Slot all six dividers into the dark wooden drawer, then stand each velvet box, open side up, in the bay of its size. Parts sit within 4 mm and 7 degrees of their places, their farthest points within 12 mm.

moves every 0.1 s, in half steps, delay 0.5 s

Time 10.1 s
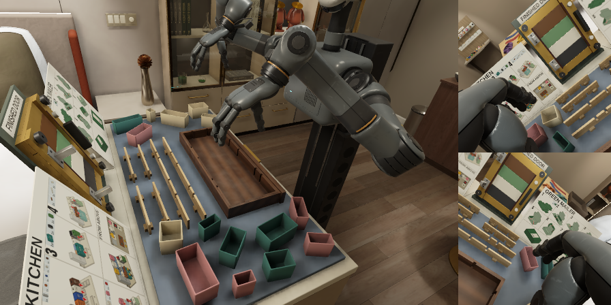C534 R487579506500600500408500461096t517487622i529606624m506607625r482607621e504565597 L511581396500600500592500539096t517513622i529394623m506393625r482393621e605587389

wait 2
Lr501511502
Lr504542495
Lr505563468
Lr504552450
Lr501524456
hold
Lr500501493
Lr500499495
hold
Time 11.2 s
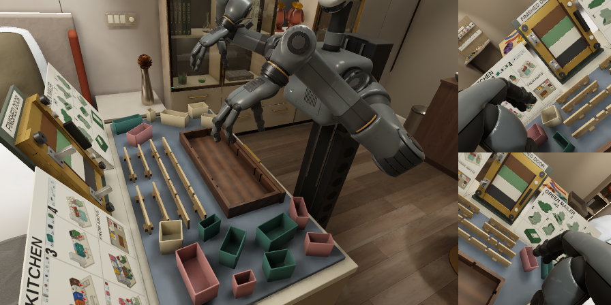C534 R487579506500600500408500461096t517487622i529606624m506607625r482607621e504565597 L511581396500600500592500539096t517513622i529394623m506393625r486437614e605587389

Rr501490501
Rr504458495
Rr505437468
Rr504448448
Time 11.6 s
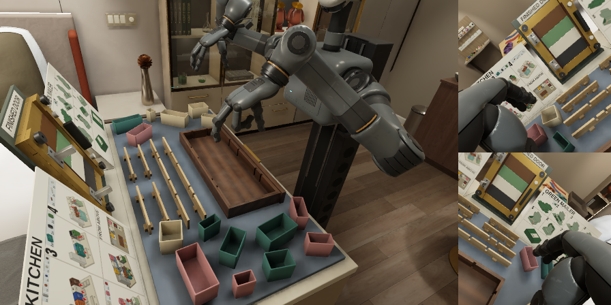C534 R487579506500600500408500461096t517487622i529606624m506607625r482607621e504565597 L511581396500600500592500539096t517513622i529394623m506393625r487461570e605587389

Rr501477454
Rr500496476
hold
Rr500500497
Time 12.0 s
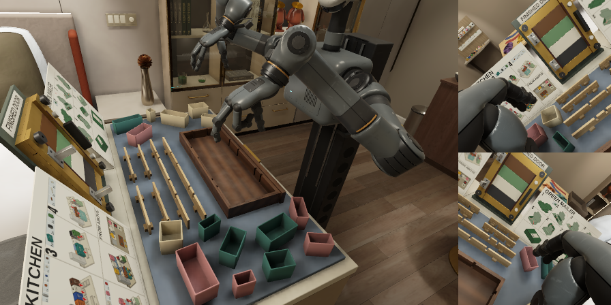C534 R487579506500600500408500461096t517487622i529606624m506607625r483591622e504565597 L511581396500600500592500539096t517513622i529394623m506393625r487460567e605587389

B498500504
B493500515
B486500531
L509498499 B479499546
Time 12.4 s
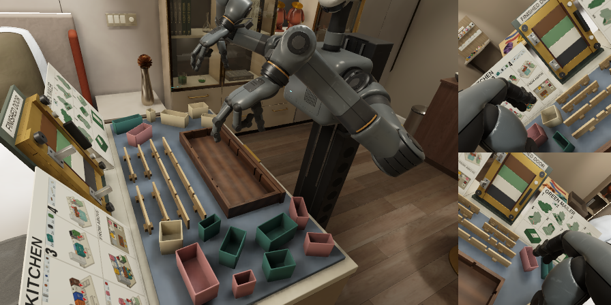C534 R487579506500600500408500461096t517487622i529606624m506607625r487540569e504565597 L511581396500600500592500539096t517513622i529394623m506393625r487460567e605587389

R509496496 B473499558
B469498566
L506498501 B467498571
L501498502 B466497574
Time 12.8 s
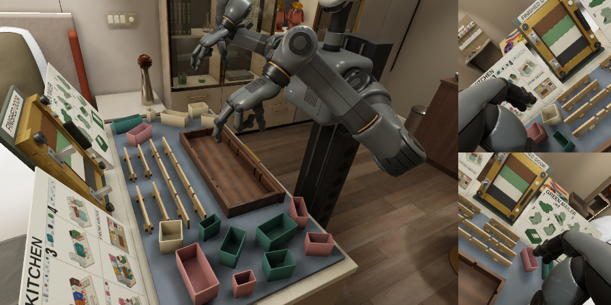C534 R488579505500600500409500460096t517487622i529606624m506607625r487540567e504565596 L513581395500600500591500541096t517513622i529394623m506393625r487460567e608587389

B466497573
B467498569
B470498559
B475498551
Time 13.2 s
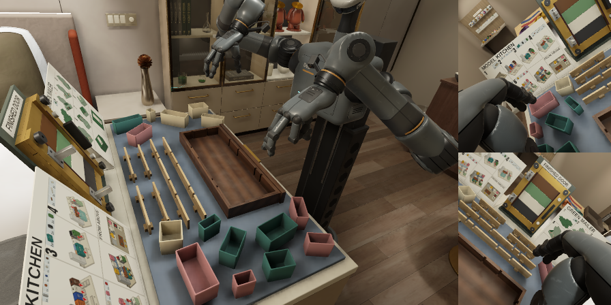C534 R502579490500600501416500446096t517487622i529606624m506607625r487540566e502565583 L544581386500600500584500555096t517513622i529394623m506393625r487460567e639587396

L494500502 B481499540
R494502499 B488499524
B495499510
R493502500 L492500499 B507500502
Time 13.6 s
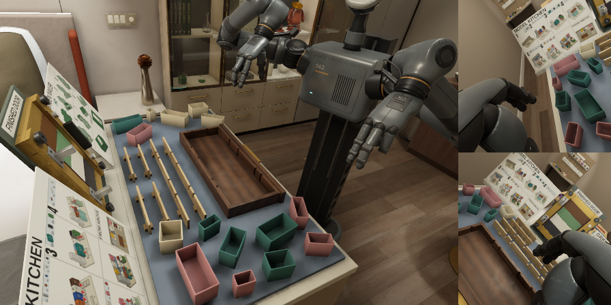C534 R524579475500600501430500429096t517487622i529606623m506607625r487540566e504565566 L588581382499600500570501571096t517513622i529394623m506393625r487460567e678587412

B522500500
B537500501
B548500503
B554500504
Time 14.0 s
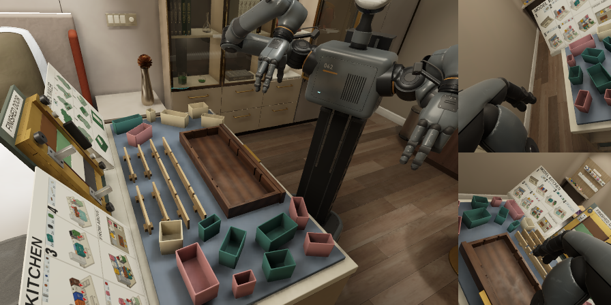C534 R538579469499600500439500420096t517487622i529606624m506607625r487540566e507565556 L613581385499600500560501580096t517513622i529394623m506393625r487460567e698587426

B554500504
B547500503
B535500502
B520500501
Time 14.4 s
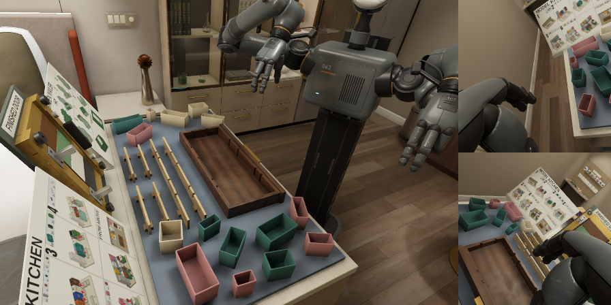C534 R533578464499600500439499421096t517487622i529606624m506607625r487540566e502565551 L608580380499600499561501580096t517513622i529394623m506393625r487460567e693587419

B507500497
B502500485
B505500468
R497500502 L496500501 B509500450
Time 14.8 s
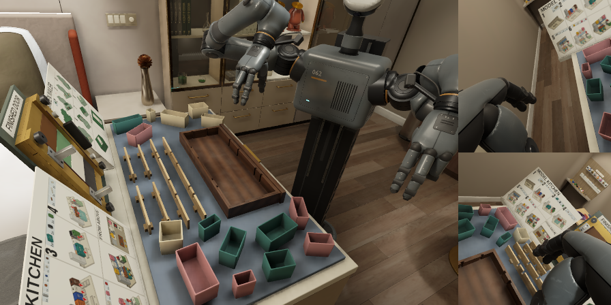C534 R519580443500600501440501420096t517487622i529606623m506607625r487540566e488565532 L594582360500600500560500580096t517513622i529394623m506393625r487460567e680587402

R487506499 L486504498 B512499438
B514499432
L497500502 B516499429
B516499429
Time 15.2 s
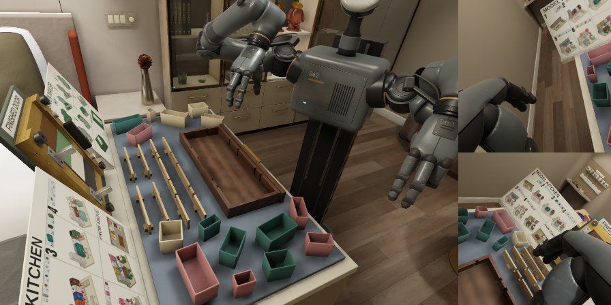C534 R516579440500600501440500420096t517487622i529606623m506607625r487540566e485565528 L591581356500600500560500580096t517513622i529394623m506393625r487460567e676587397

B514499432
B512499439
B511499449
L503498500 B508500462
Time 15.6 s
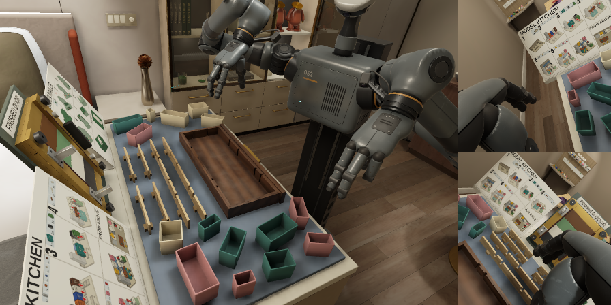C534 R501579455500600501427500432096t517487622i529606623m506607625r487540566e486565547 L560581359500600500573500568096t517513622i529394623m506393625r487460567e652587385

R503498498 B505500477
L506498498
L508500497
R503498498 L505500497
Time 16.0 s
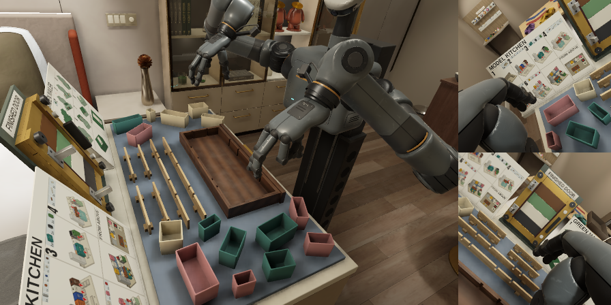C534 R488579475500600500414500448096t517487622i529606623m506607625r487540566e492565568 L526581369500600500586500552096t517513622i529394623m506393625r487460567e621587375

hold
hold
R498514511492508486500t500501500i500499500m500499500 Lt500499500i500501500m500501500
R499528523486520470500t500506502i499494501m500493500 Lt500494502i499506501m500507500
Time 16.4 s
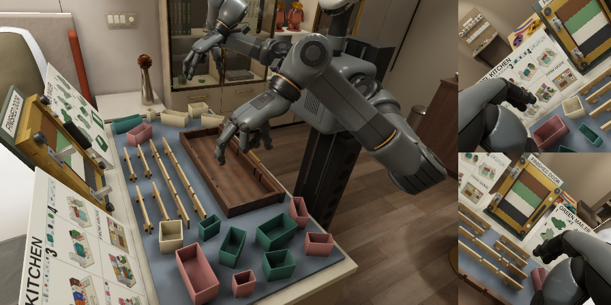C534 R483579483500600500411500455096t517487622i529606623m506607625r487540566e495565575 L513581375500600500589500545096t517513622i529394623m506393625r487460567e608587373

R501540536477534450500t500512502i499489501m500488500 Lt500488502i499511501m500512500
R503544542469548436500t500514502i499486501m500488500 Lt500486502i499514501m500512500
R503540539467558430500t500511500i499488500m500488500 Lt500489500i499512500m500512500
R504530529467562430500t500509499i499489500m500488500 Lt500491499i499511500m500512500
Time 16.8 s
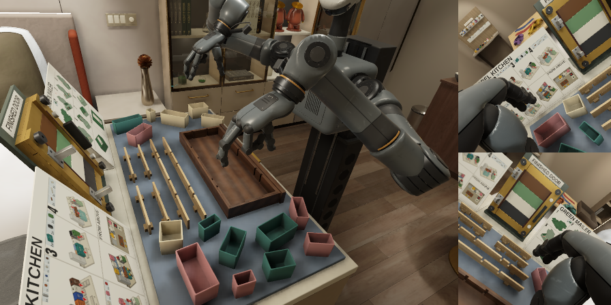C534 R484579482500600500411500455096t517487622i529606623m506607625r487540566e495565575 L514581374500600500589500545096t517513622i529394623m506393625r487460567e609587373

R502520516468564432500t500508499i499489500m500488500 Lt500492499i499511500m500512500
R499516506470566433500t500512500i499488500m500488500 Lt500489500i499512500m500512500
R497516495470568433500t500512500i499488500m500488500 Lt500488500i499512500m500512500
R494516487471568432500t500511500i499488500m500488500 L502500499t500489500i499512500m500512500
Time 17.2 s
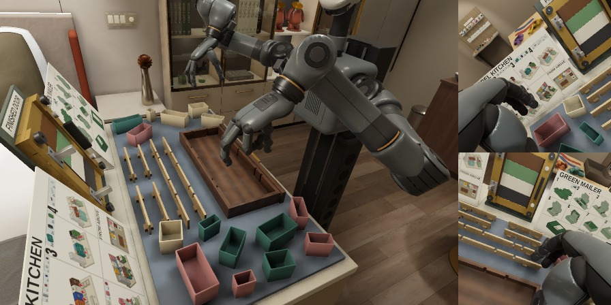C534 R485587488531593481407526475081t517498624i528594625m506596625r487540566e501571586 L514581374499600500589500545080t517502624i528406625m506404625r487460567e609587373

R492520479474566433500t500509500i499488500m500488500 Lt500490500i499512500m500512500
R494524470474564433500t500509500i499494500m500489500 Lt500491500i499506500m500511500
R497528465473560431500t500510500i499494500m500495500 Lt500490500i499506500m500505500
R501530463473558428500t500501499i500497499m500498499 Lt500499499i500503499m500502499
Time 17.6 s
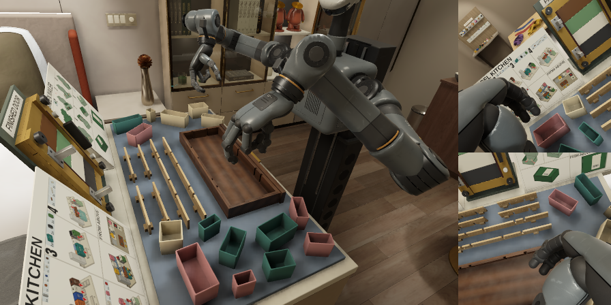C534 R487591491552561440427568505055t517510623i527580625m506581625r487540566e510575597 L514581374499600500589500545055t517491623i527420625m506419625r487460567e609587373

R502530462472558426500t501510497i499491498m500494498r500500498 L498500501t501490497i499509498m500506498r500500498
R505526459473554428500t500503500i500499500m500498500r500500501 Lt500497500i500501500m500502500r500501500
R507522455474552425500r500500501 Lm500500501
R508518453473548424500t499500502m500502501 Lt499500502r500500501
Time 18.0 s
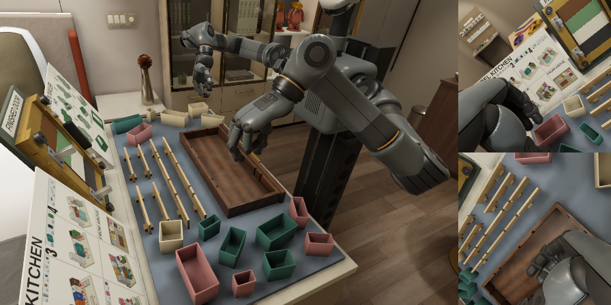C534 R485594486535522409475596514028t517522624i525566625m506566625r487540566e515582601 L514581374500600500589500545027t517478624i525434625m506434625r487460567e609587373

R506512454473546421500t500507498i500496499m500496499r500500499 L502500499t500493498i500504499m500504499r500499499
R502508454473544421500t500501500i500501500m500501500r500500499 Lt500499500i500499500m500499500r500499500
R496504453473544421500t500499500r500501500 Lt500501500m500499500
R492504454475544420500r500500501
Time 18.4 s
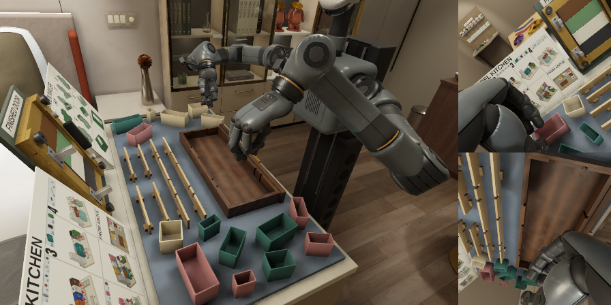C534 R484599477496494400530595493013t518531622i525560624m506561624r487540566e519591602 L514581374500600500589500545013t518469622i525440624m506439624r487460566e609587373

R484508457479542419500i500501500 Li500499500
R480512458482542420500
R475516459485542420500
R471522462489540422500e443432455
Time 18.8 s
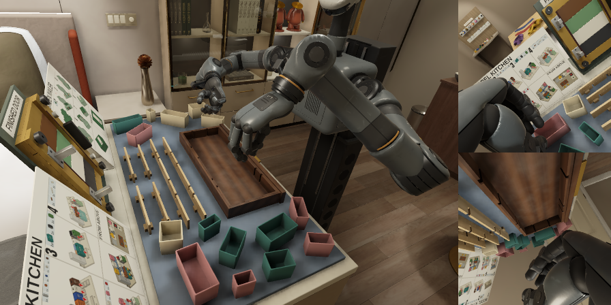C534 R483601467456489411568560458010t517534623i525560624m506560624r487540566e519599600 L514581374500600500589500545010t517466623i525440624m506440624r487459566e609587373

R471532462494540423500e450458447 L500500500
R475540459498542421500e450470437
R480542458500542424500
R483540458501544426500
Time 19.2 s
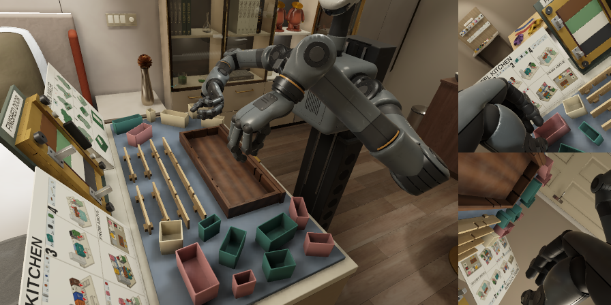C534 R479604458429511431570507429016t517531623i525563625m506563624r487540567e510593594 L514581374500600500589500545015t517469623i525437625m506437625r487459566e609587373

R484536460502548427500
R483532463503552429500
R484524467505556435500
R484518470507558441500
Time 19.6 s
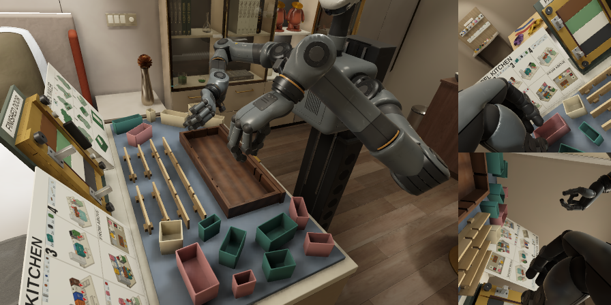C534 R473612450429551452537469412016t517531623i525563624m506563624r487540567e499583582 L514581374500600500589501545015t517469623i525437624m506437625r487459566e609587373

R485512476507560448500
R487508482508562453500e486492429
R492514489506558464500
R494524492504550478500
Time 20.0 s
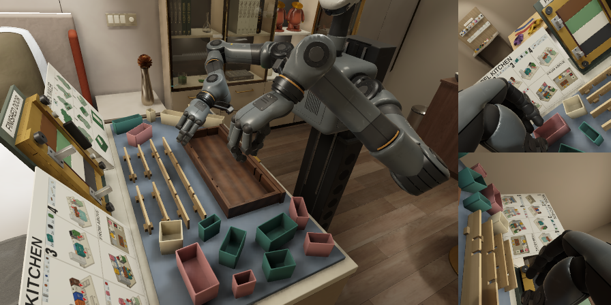C534 R471621444450582472491463408016t517531623i525563624m506563624r487540567e491582567 L514581374500600500589500545015t517469623i525437624m506437625r487459566e609587373

R495542496502538489500
R494554499499526498500
R497550500500514503500
R500538500
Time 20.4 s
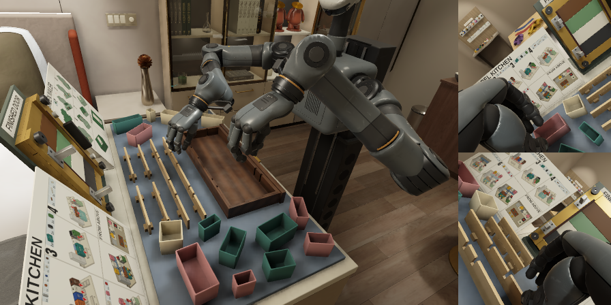C534 R468626439486599493435485426016t517531623i525563624m506563624r487540567e487582552 L514581374500600500589500545015t517469623i525437624m506437625r487459566e609587373

R500518500500500503500
hold
R500500500
hold
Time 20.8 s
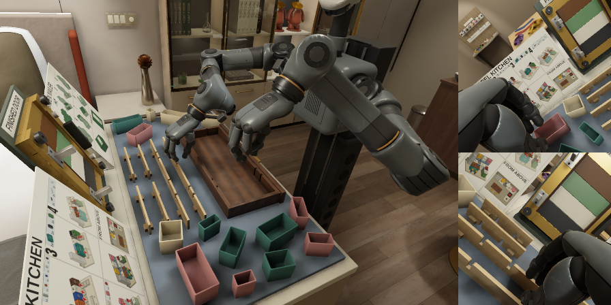C534 R468633438496600497416495447016t517531623i525563624m506563624r487540567e487587544 L514581374500600500589500545015t517469623i525437624m506437625r487459566e609587373

R500502500
R500510500
R501520502
R501530502e502508496
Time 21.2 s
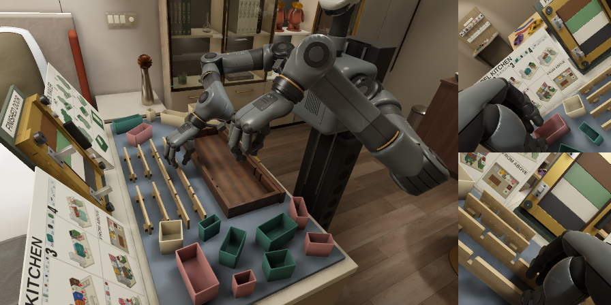C534 R468640438494600497414493450016t517531623i525563624m506563624r487540567e488590543 L514581374500600500589500545015t517469623i525437624m506437625r487459566e609587373

R501534502t500502500i500498500m500498500e502508496
R500532500t500505500i500496500m500495500
R500526500i500495500
R501514502t500504500i500495500m500495500
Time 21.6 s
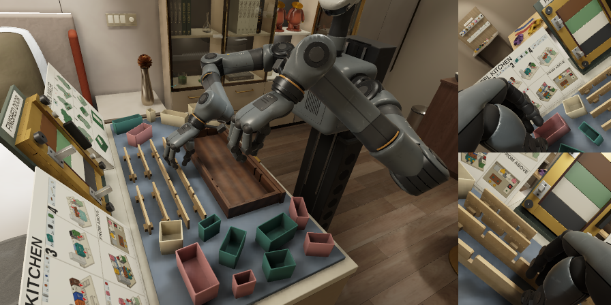C534 R468641438494600497414493450016t517531623i525563624m506563624r487540567e488590543 L514581374500600500589500545015t517469623i525437624m506437625r487459566e609587373

Rt500504500i500495500m500495500
R500500500t500504500i500495500m500495500
Rt500499500i500499500m500495500
Rt500505498i500497499m500498499r500500499
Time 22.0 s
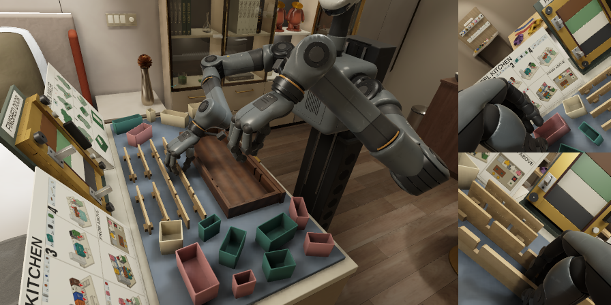C534 R468648438494600497414493450010t517534623i525560625m506560625r487540567e489592543 L514581374500600500589500545015t517469623i525437624m506437625r487459566e609587373

R500500500t502517494i499493497m500494496r500500497
R500494500t503527489i499488495m500491494
R500484500t504528487i499486494m500488493r500500497
R500468500t504527488r500500497
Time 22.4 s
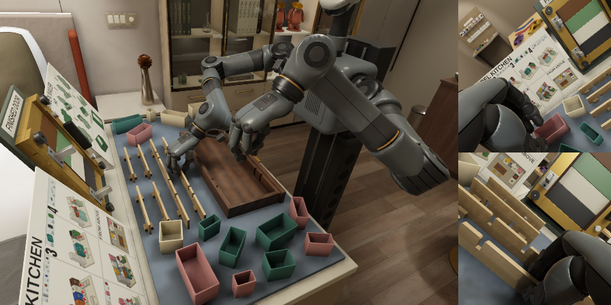C534 R468649438494600497414493450003t517536624i524556625m506555625r487540567e489593543 L514581374500600500589500545015t517469623i525437624m506437625r487459566e609587373

R500458500r500500497
R501450502i499485494r500500497
R501448502r500500497
R500452500
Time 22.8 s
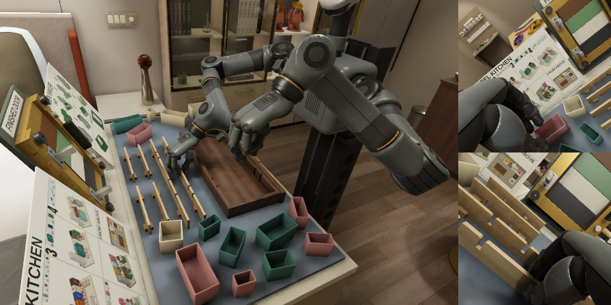C534 R468649438494600497414493450000t517538623i524555625m506554624r487540564e489593543 L514581374500600500589500545015t517469623i525437624m506437625r487459566e609587373

R500466500501500502500r500501497e496478498
R500480500
hold
Rr500501499
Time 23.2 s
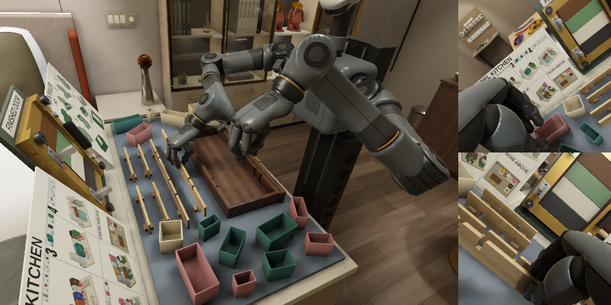C534 R468640438494600497414493450000t517538623i524555625m506554624r487540561e488590543 L514581374500600500589500545015t517469623i525437624m506437625r487459566e609587373

hold
R503500500
R512498506
R526496513499500498500
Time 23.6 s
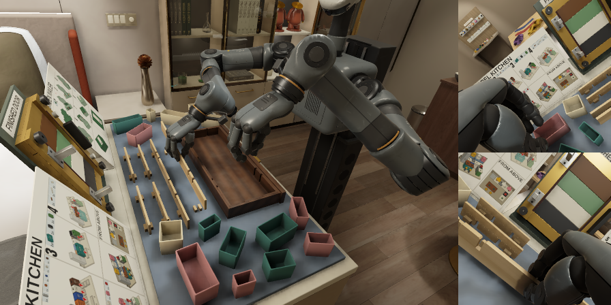C534 R468633438493600497414492450000t517538623i524555625m506554624r487541558e487586543 L514581374500600500589500545015t517469623i525437624m506437625r487459566e609587373

R546492524497500500500
R565490532497500500500
R577488539497500500500e502498530
R581492541497500500500e503498528
R578502538497500500500
R568514533
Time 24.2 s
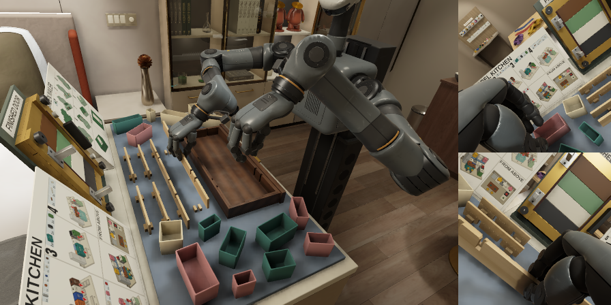C534 R469633439493600497414492450000t517538623i524555625m506554624r487542557e487586545 L514581374500600500589500545015t517469623i525437624m506437625r487459566e609587373

R542522521499500498500
R517526507
R504520502
hold
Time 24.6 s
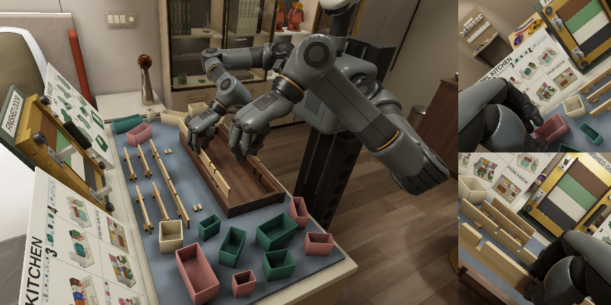C534 R486631447493600494414491450000t517538623i524555625m506554624r487542557e488586551 L514581374500600500589500545015t517469623i525437624m506437625r487459566e609587373

R500500500
hold
hold
hold
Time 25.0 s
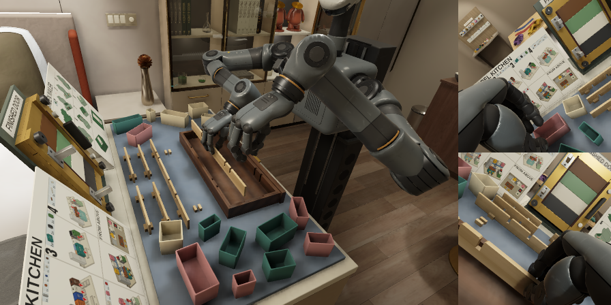C534 R495635451494599492414491450000t517538623i524555625m506554624r487542557e489590554 L514581374500600500589500545015t517469623i525437624m506437625r487459566e609587373

R500502500
R500506500
R500510500
R500512500
R498510501
R498508504
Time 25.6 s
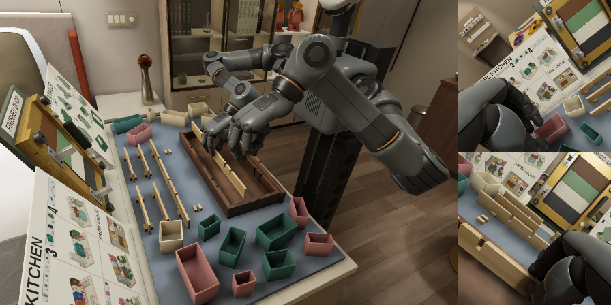C534 R495636451494600493414491450000t517538623i524555625m506554624r487542557e489591554 L514581374500600500589500545015t517469623i525437624m506437625r487459566e609587373

R500510503
R501516502503502500500
R500524500
R500534500501500502500e503508493
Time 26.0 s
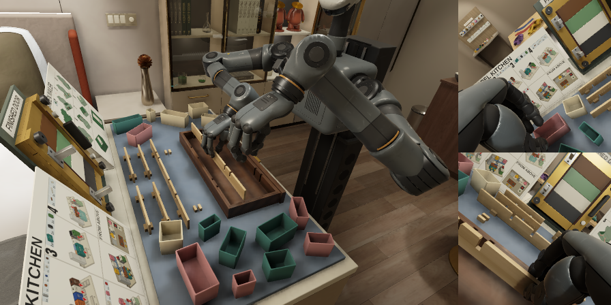C534 R495638451494600493414491450000t517538623i524555625m506554624r487542557e489592553 L514581374500600500589500545015t517469623i525437624m506437625r487459566e609587373

R500536500
R501532502
R501528502
R500522500
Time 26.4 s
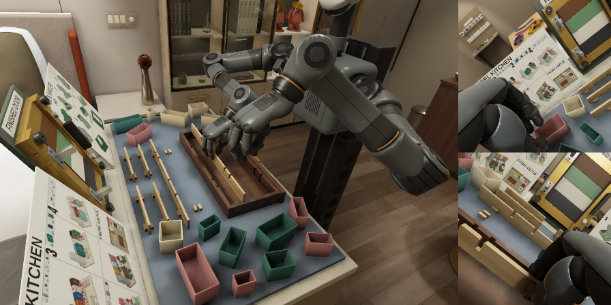C534 R495640451494600493414491450000t517538623i524555625m506554624r487542557e490593553 L514581374499600500589500545015t517469623i525437624m506437625r487459566e609587373

hold
hold
R500506500t502514495i499492497m500494497 L499500498
R500502500t500499500i500499500m500499500
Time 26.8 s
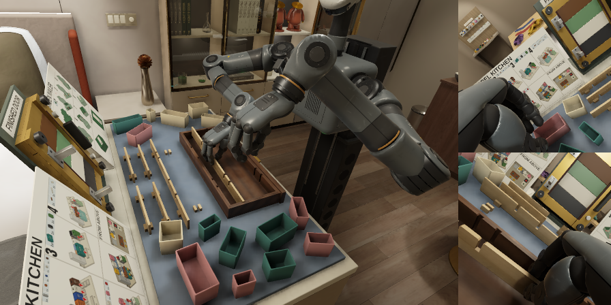C534 R495646451492600494414490450000t517538623i524555625m506554624r487542557e490595553 L514581374499600500589501545015t517469623i525437624m506437625r487459566e609587373

R500498500i500501500m500501500
R500494500t500499500i500502500m500501500
R501480502t500499500i500502500m500502500
R501466502t500498500i500503500m500503500
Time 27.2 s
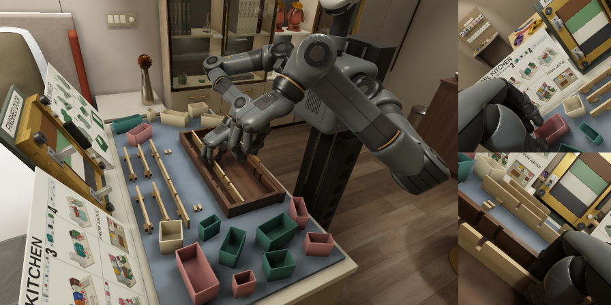C534 R495647451492599493414490450000t517538623i524555625m506554624r487542557e490596553 L514581374499600500589501545015t517469623i525437624m506437625r487459566e609587373

R500460500t500496500i500504500m500505500r500499504
R496462498t500498500i500502500m500503500r500499505e493476497
R475466489502500499500t500497500i500503500m500504500r500498506
R451474476r500499505
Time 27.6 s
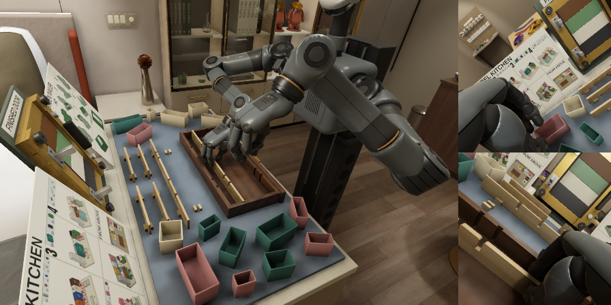C534 R495647451493600494414491450004t516536623i524557625m506556624r487542557e490595553 L514581374500600500589500545015t517469623i525437624m506437625r487459566e609587373

R427484463r500500504
R411492455503500500500r500500503
R404496451e494484465
R402500452e495486459
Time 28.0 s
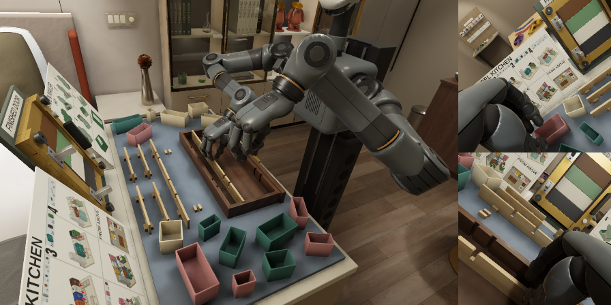C534 R495639451493600494414491450011t516533623i525561625m506560624r487541560e489592553 L514581374499600500589501545015t517469623i525437624m506437625r487459566e609587373

R407504456501500502500e498494460
R418512460e500500458
R442520470
R467524484
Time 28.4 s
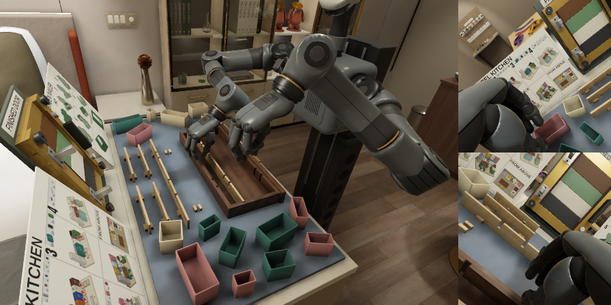C534 R481636444494600496414492450015t516531623i525562625m506563624r487540565e488589548 L514581374500600500589501545015t517469623i525437624m506437625r487459566e609587373

R485516493
hold
hold
hold
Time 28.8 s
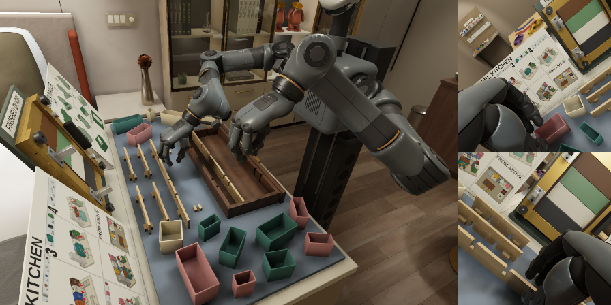C534 R461637434494600498414493450015t516531623i525563625m506563624r487540566e488587540 L514581374500600500589501545015t517469623i525437624m506437625r487459566e609587373

R500518500
R500536500t500502500i500496499m500497500
R501544502t500505500i499493499m500495500
R500540503
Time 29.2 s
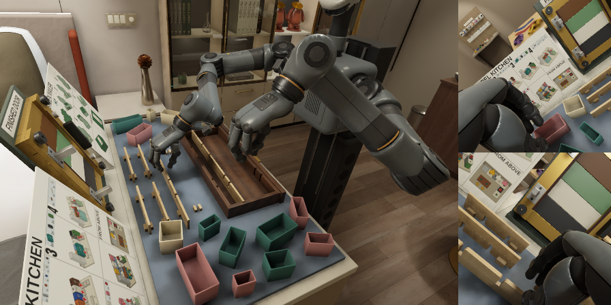C534 R457640432493600497414493450015t516531623i525563625m506563624r487540566e488588537 L514581374500600500589500545015t517469623i525437624m506437625r487459566e609587373

R501524502t500504500i500496500m500495500
Rt500504500i500496500m500495500
R500500500t500499500i500501500m500495500
Rt501501500i500499500m500497500
